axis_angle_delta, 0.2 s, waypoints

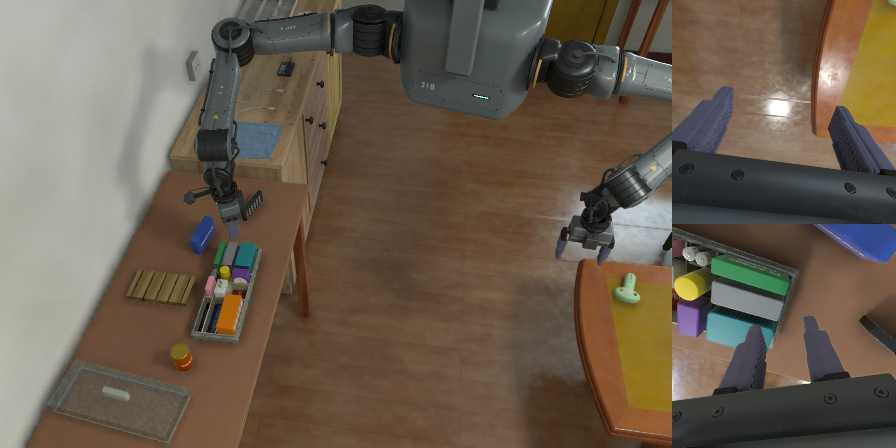R 455 -479 783, 0 0 -100, -73 -68 0, 38. L 187 399 745, 0 0 -100, -14 99 0, 94. Base. Camera 1331 202 1974, -62 -26 -74, -37 93 -2

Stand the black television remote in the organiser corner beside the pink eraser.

right position: -5.6 -1.4 0.0; rotation: 0.04 -0.01 1.00 12.5
left position: 0.0 0.0 0.0
base: 0.0 0.0 0.0
